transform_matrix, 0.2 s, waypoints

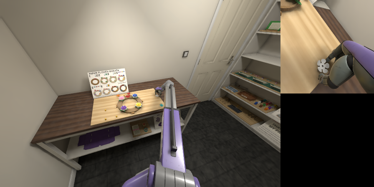R 745 -378 33, 0 0 -100, 95 31 0, 20, tips 15 20 122, 15 74 123, 6 36 87, -8 31 78, -18 32 70. Base. Camera 36 136 735, 72 -30 -62, -38 -92 0
matrix: -0.305 0.952 0.001 0.745 0.952 0.305 -0.002 -0.378 -0.002 0.001 -1.000 0.033; gripper: 0.020; thumb: 0.015 0.020 0.122; index: 0.015 0.074 0.123; middle: 0.006 0.036 0.087; ring: -0.008 0.031 0.078; little: -0.018 0.032 0.070
base: 0.000 0.000 0.000

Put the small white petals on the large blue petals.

matrix: -0.305 0.952 0.001 0.745 0.952 0.305 -0.002 -0.379 -0.002 0.001 -1.000 0.033; gripper: 0.016; thumb: 0.015 0.024 0.122; index: 0.015 0.071 0.123; ring: -0.008 0.031 0.077; little: -0.017 0.033 0.070
